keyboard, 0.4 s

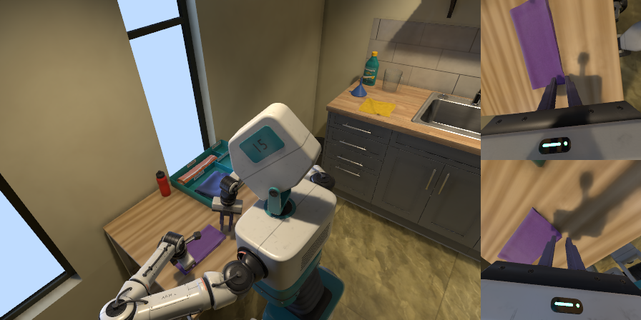R -141 1066 857, -15 99 -5, 99 14 -10, 25. L -296 1068 677, -3 96 27, 67 22 -71, 22. Base. Camera 1132, -4 62 79, 100 7 0

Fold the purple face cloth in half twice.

R> d10 r22 w22 q11 l3 z4 L> a8 r14 w3 k3 e14 l1 z5
